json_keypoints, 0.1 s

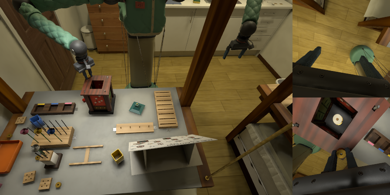R 539 -422 235, -1 0 -100, 67 -74 0, 24. L 478 598 284, 0 0 -100, 0 -100 0, 110. Base. Camera 1317 -161 937, -62 10 -78, 12 99 3
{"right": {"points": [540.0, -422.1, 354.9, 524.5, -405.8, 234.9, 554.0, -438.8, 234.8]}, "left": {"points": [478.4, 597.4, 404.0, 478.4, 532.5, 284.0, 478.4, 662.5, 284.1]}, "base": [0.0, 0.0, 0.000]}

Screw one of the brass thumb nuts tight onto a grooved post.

{"right": {"points": [539.6, -421.7, 354.8, 536.8, -407.3, 234.7, 543.6, -436.7, 234.8]}, "left": {"points": [478.5, 597.5, 403.9, 478.6, 532.8, 283.7, 478.5, 662.8, 284.0]}}
